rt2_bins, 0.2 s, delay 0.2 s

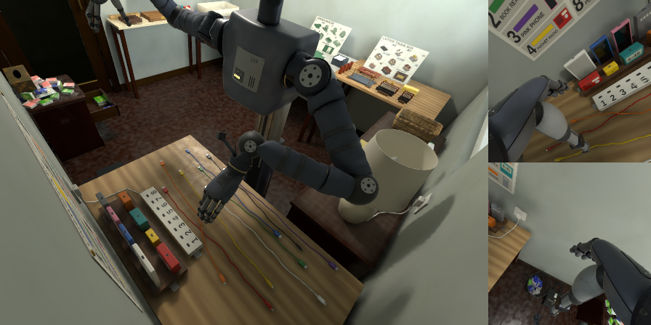R 336 -489 531, -3 2 -100, 100 -6 -4, 96, tips 15 -12 123, 21 106 124, 4 106 125, -13 107 122, -28 104 102. L 430 209 248, 0 0 -100, -100 0 0, 96, tips 15 12 123, 21 -106 124, 4 -106 125, -13 -107 122, -28 -104 102. Base. Camera 708 497 856, -56 -42 -72, -69 71 12

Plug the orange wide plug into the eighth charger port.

0 134 129 111 131 132 121 0 128 128 128 128 128 128 128 128 128 128 128 128 128 128 128 128 128 128 128 128 128 0 128 128 128 128 128 128 128 128 128 128 128 128 128 128 128 128 128 128
